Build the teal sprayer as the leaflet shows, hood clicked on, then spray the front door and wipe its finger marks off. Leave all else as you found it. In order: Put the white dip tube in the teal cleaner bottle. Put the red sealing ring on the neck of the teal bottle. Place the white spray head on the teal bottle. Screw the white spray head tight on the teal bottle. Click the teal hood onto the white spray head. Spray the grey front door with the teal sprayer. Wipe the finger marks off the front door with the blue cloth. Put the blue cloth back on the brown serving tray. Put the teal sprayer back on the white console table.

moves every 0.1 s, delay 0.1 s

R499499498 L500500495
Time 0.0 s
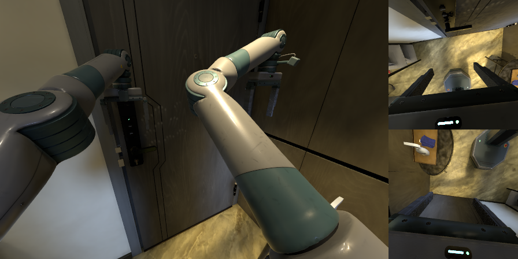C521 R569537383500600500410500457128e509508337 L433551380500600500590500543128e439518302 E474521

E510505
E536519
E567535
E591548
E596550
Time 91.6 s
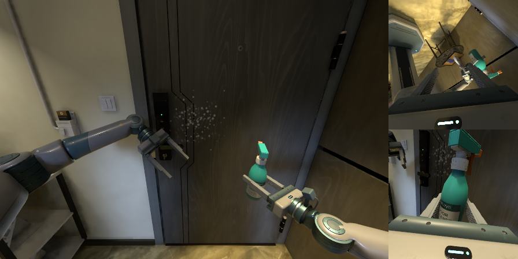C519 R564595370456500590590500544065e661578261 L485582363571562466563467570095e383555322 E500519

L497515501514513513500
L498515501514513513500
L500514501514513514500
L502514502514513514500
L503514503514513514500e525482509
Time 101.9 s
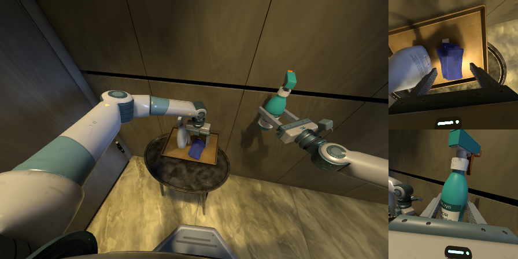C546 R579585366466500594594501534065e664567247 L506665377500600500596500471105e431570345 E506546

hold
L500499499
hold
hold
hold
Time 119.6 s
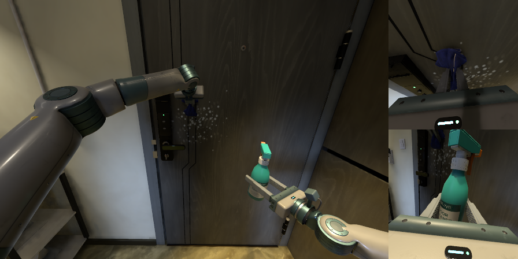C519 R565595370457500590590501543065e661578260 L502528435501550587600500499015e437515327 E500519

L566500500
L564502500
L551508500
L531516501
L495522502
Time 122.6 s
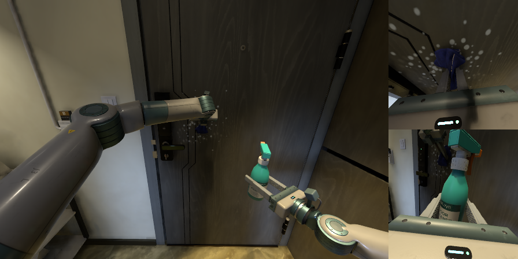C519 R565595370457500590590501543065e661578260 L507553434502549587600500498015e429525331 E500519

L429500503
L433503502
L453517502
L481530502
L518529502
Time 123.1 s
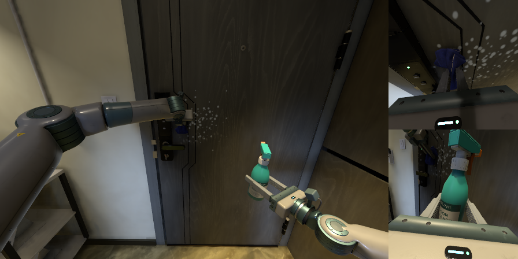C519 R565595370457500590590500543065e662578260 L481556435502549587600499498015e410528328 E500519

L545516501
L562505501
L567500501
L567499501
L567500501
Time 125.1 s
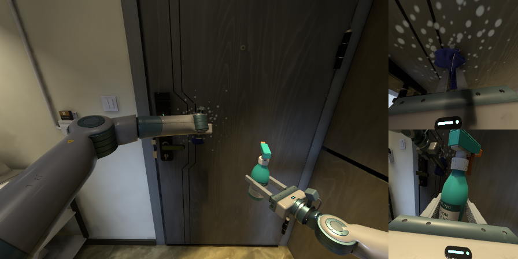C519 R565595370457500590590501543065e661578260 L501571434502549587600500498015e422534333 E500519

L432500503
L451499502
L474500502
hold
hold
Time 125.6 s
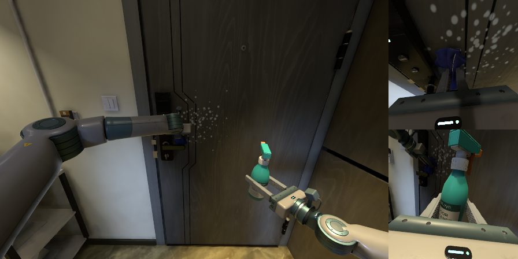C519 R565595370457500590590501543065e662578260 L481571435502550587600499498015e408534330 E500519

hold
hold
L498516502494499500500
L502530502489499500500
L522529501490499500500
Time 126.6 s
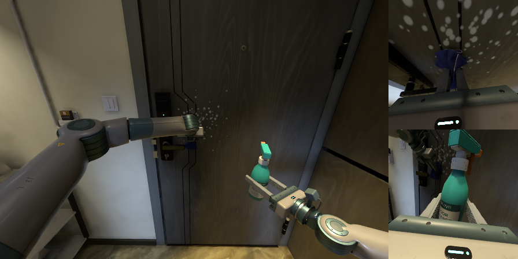C519 R565595370457500590590501543065e661578260 L499580434501559581600500499015e427536334 E500519

L567499501
L567499501
L567499501
L561501501
L531508501496500500500
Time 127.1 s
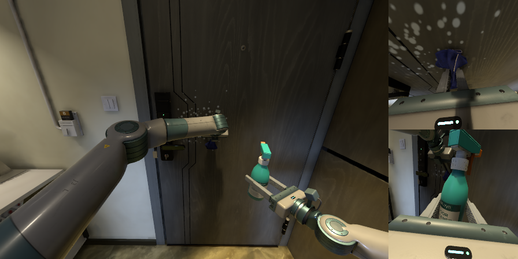C519 R565595370457500590590501543065e661578260 L529579434501560580600500499015e456538334 E500519

L495516502491500500500
L460520503489500499500
L440520503489500499500
L430513503
L428506504496499500500
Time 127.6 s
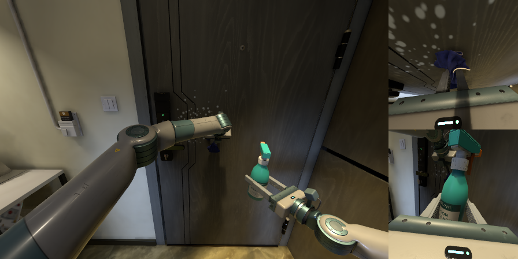C519 R565595370457500590590501543065e661578261 L528586434502568573600500498015e457541335 E500519

L428502504
L428500504
L427501504497499500500
L427502504494499500500
L429499505
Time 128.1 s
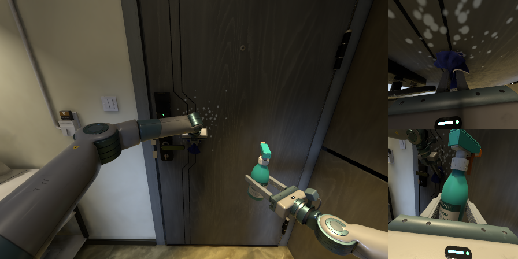C519 R565595370457500590590501543065e661578260 L496587434502572570600500497015e424540335 E500519

L438495505
L474490504
L510488503
L522491503
L512496503
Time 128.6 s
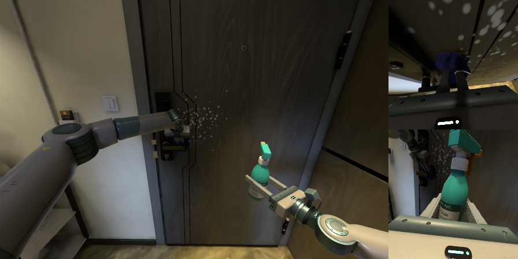C519 R565595370457500590590500543065e662578260 L482586434502575566600499498015e417539333 E500519

L485505504
L471511504
L491511504
L524505502
L547495496
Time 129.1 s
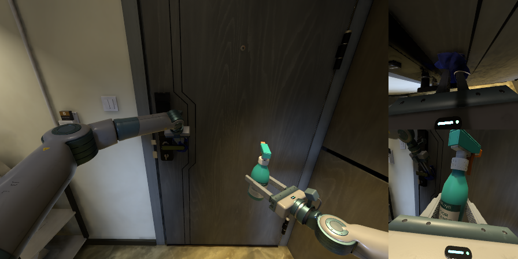C519 R565595370457500590590500543065e662578261 L481587435502574567600499498015e418540334 E500519

L550484488
L532469474
L512457461
L496452452
L489455450
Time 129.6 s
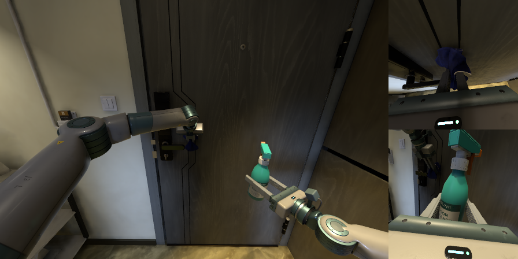C519 R565596370457500590590501543065e661578259 L496579426501574568600500498015e424533332 E500519

L479470449
L468487450
L457501451
L451509452
L451512454
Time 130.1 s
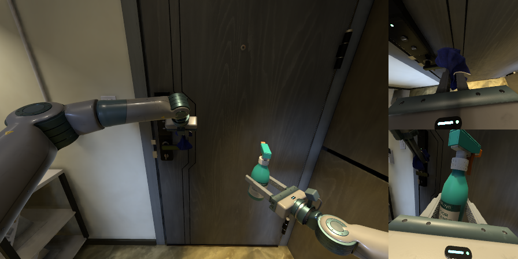C519 R565595370457500590590501543065e661578260 L484568403502573568600500498015e401524323 E500519

L454512457
L463510465
L472508474
L484505484
hold
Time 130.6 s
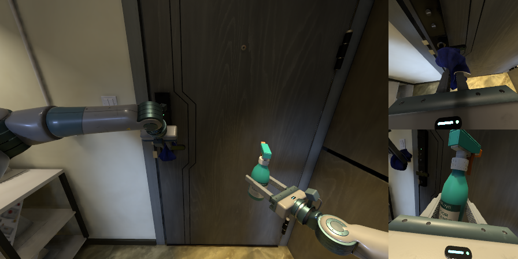C519 R565595370457500590590501543065e662578260 L468572389502574568600499498015e386526317 E500519

hold
hold
hold
hold
L498498498
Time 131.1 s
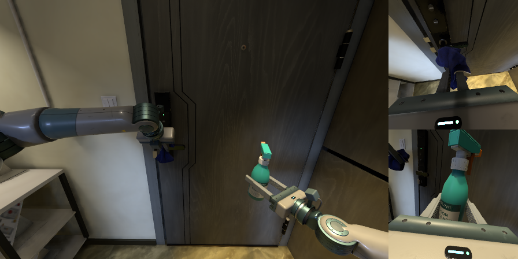C519 R565595370457500590590501543065e661578260 L466573387501574567600500498015e385527315 E500519

hold
hold
hold
E501502
E504519
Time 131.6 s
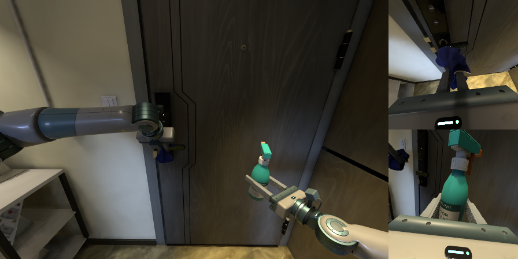C519 R565595370457500590590501543065e661578260 L466573387501574567600500498015e384526315 E500519

E510548
E516578
E520593
E518586
E513558
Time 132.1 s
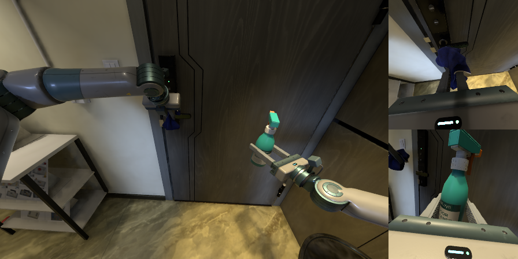C537 R575588367463500593593501537065e663570250 L477565390506574567600500492015e391519325 E504537

hold
L498499499
hold
hold
L499499499
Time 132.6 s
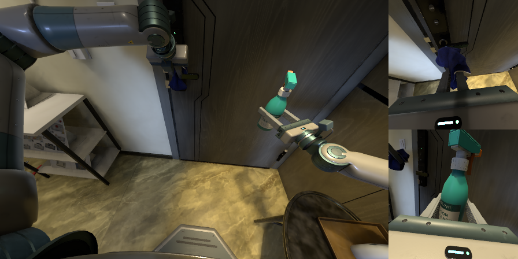C546 R580585366466500594594501534065e664567246 L483562393508574567599500488015e394516330 E506546

hold
hold
B500500497
B500500491
B500500484
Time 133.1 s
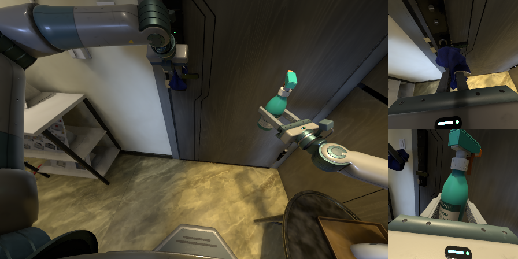C546 R580585366466500594594501534065e664567246 L483562393508574567599500488015e395516330 E506546

B500500477
B500500470
B500500463
B500500457
B500500450
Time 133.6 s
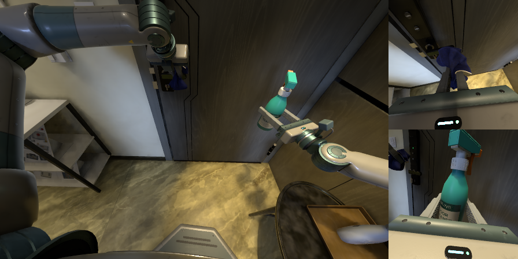C546 R580585366466500594594501534065e664567246 L483562393508574567599500488015e394516330 E506546

B500500445
L499499499500501500500 B500500440
B500500435
B500500430
B500500426
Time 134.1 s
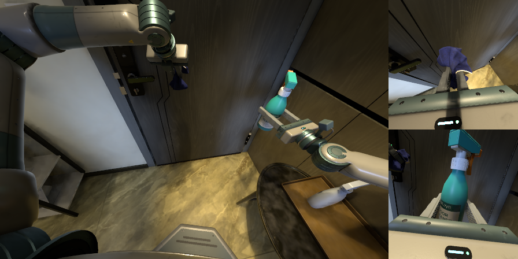C546 R580585366466500594594501534065e664567246 L483562393508574567599500488015e394516330 E506546

B500500423
B500500420
B500500418
B500500416
B500500416
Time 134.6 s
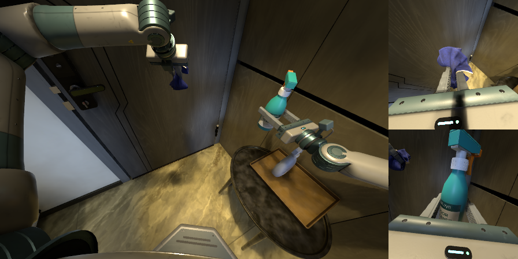C546 R580585366466500594594501534065e664567246 L483562393508574566599500488015e394516330 E506546

B500500415
B500500415
B500500416
B500500418
B500500420
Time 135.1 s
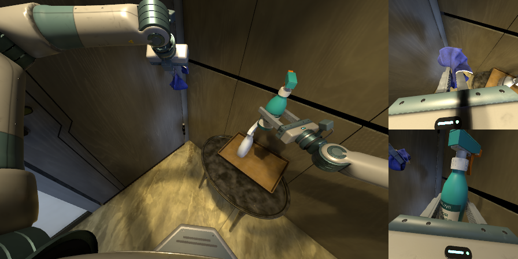C546 R580585366466500594594501534065e665567241 L482562393508574566599500488015e397516333 E506546

B500500422
B500500425
B500500429
B500500434
B500500439
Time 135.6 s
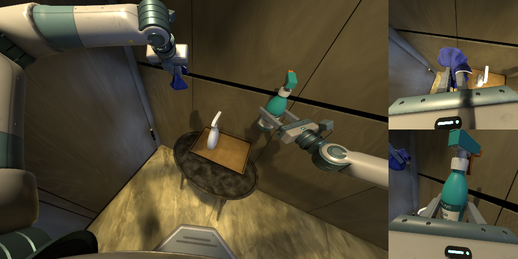C546 R580585366466500594594501534065e665567242 L482562393508574566599500488015e397516332 E506546

B500500444
B500500449
B500500455
B500500461
B500500468
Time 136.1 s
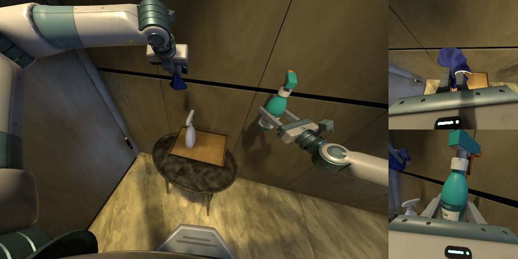C546 R580585366466500594594501534065e664567246 L482562393508574567599500488014e394516330 E506546

B500500475
L499499498500501500500 B500500482
B500500489
hold
hold
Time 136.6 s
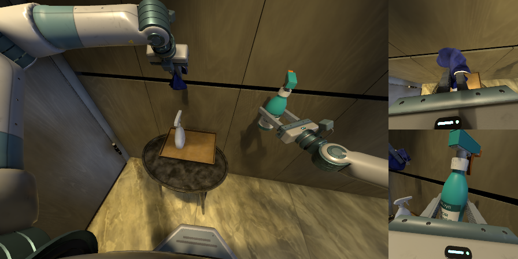C546 R579585366466500594594501534065e664567246 L483562393508574566599500488014e394516330 E506546

hold
hold
L500501498
L503511496496501501500
L507524493491502502500
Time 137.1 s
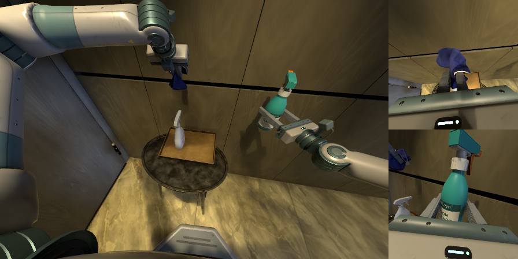C546 R580585366466500594594501534065e664567246 L483562393508574566599500488014e394516330 E506546

L512539490485503503500
L515549487482504503500
L517555485480505504500
L518557484479505504500
L518559484479504504500
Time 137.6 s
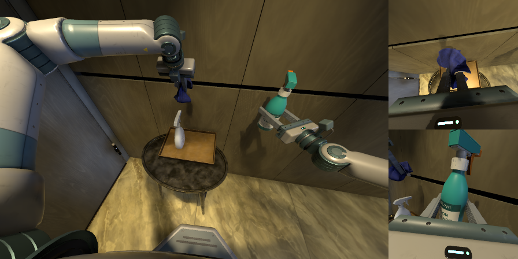C546 R580585366466500594594501534065e664567246 L488580389507587548599501484014e401522335 E506546

L517561484480504503500
L515562485482504503500e526531515
L514561486484504503500
L513561488487503502500
L512562489488503502500
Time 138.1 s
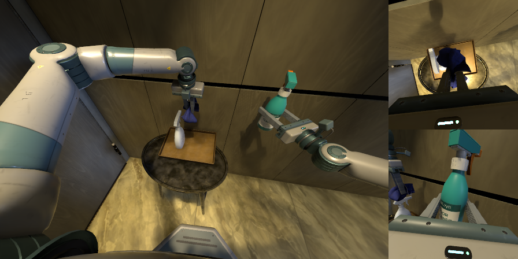C546 R580585366466500594594501534065e664567246 L496608382503598520597501478014e413535342 E506546

L510562490490502502500
L509562491491502501500
L507562493493502501500
L505562494495502501500
L503562496
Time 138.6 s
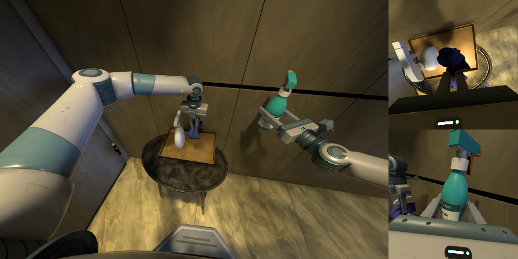C546 R579585366466500594594501534065e664567246 L501639378500600502597500475014e424557346 E506546

L502562497499501500500
L500559499
L500555499
L499545499e510527497
L499535499e508520497
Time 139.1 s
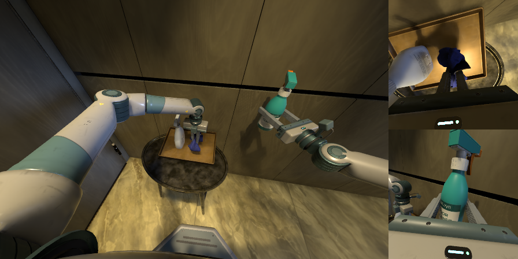C546 R579585366466500594594501534065e664567246 L502664377500600499597500474014e428570345 E506546

L499526499e508515498
L499521499
L499513500
hold
hold
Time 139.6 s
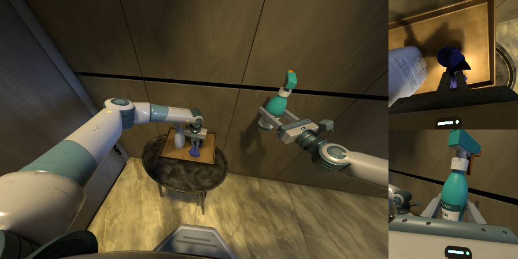C546 R579585366466500594594501534065e664567246 L502677377500600500597500474014e430577344 E506546

hold
hold
hold
L500499499
L501499499
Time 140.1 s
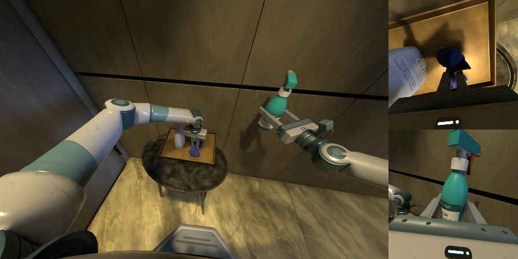C546 R579585366466500594594501534065e664567246 L502677377500600500597500474014e430577344 E506546

hold
hold
hold
L499499499500500500540
L499499499500500500540
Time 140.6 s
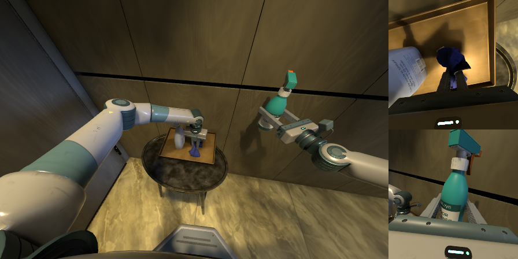C546 R579585366466500594594501534065e664567246 L502677377500600500597500474014e431577344 E506546

L499499499500500500540
L499499500500500500530
hold
hold
hold
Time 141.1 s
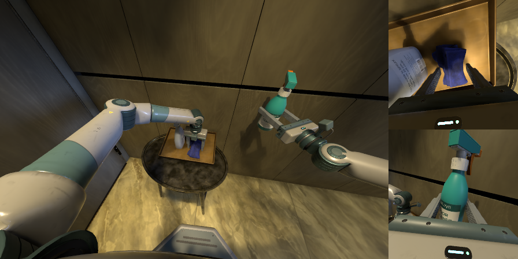C546 R579585366466500594594501534065e664567246 L502677378500600500597500474081e431577344 E506546

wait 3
L499497499
L499487499
L499474499
L500464499
L500458499
L500450499
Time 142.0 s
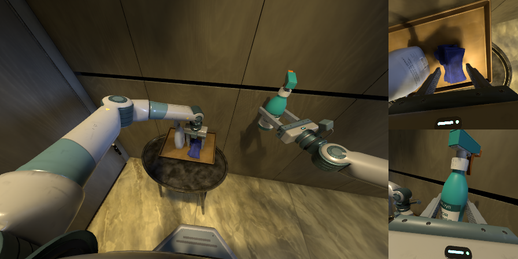C546 R579585366466500594594501534065e664567246 L502668377500600500597500474081e428571345 E506546

L499442500
L499437499
L499434498
L499433498
L497433498
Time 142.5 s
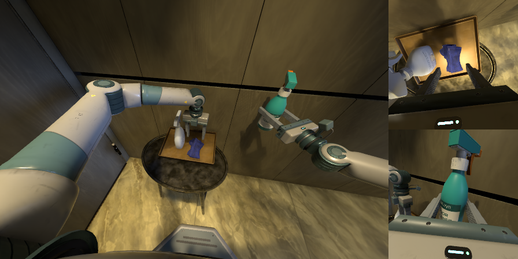C546 R579585366466500594594501534065e664567246 L502645377500600500597500474081e425559346 E506546

L493435494
L487436490e485462495
L478441483e476464492
L470446477e468468489
L462455470e460475486
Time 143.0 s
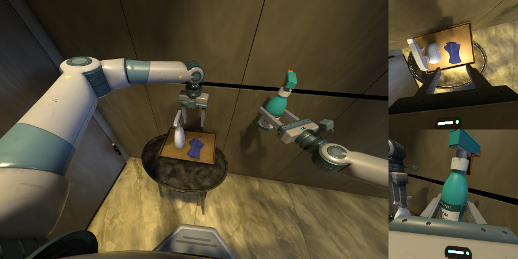C546 R579585366466500594594501534065e664567246 L497614373500600501597500474081e415538343 E506546

L457462466e455479483
L453468464e452483480
L452470463499500500500e451485477
L451471462
L452471462
